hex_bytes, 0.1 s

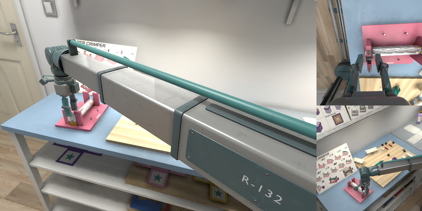R -340 441 660, 0 100 0, 16 0 99, 33. Base. Camera 529, 3 52 85, 100 -5 0

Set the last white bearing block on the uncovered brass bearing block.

7938367057FD803839980800800800
